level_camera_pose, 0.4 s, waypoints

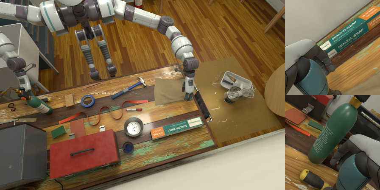R -841 1082 544, 2 99 -13, 20 -13 -97, 59, tips 22 18 153, 30 98 155, 6 96 155. L 334 1072 537, 0 100 -2, -16 2 99, 50, tips 21 -23 153, 30 -93 154, 6 -93 155. Base. Camera 1192, 0 90 44, 100 0 0
R290771386502599487520487403059t500500500i500500500m500500500 L584768384500600498484502599050t500500500i500500500m500500500 B500500500

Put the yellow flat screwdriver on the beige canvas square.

R291783383502599486519486403058t500502500i500499500 Li500501500m500501500
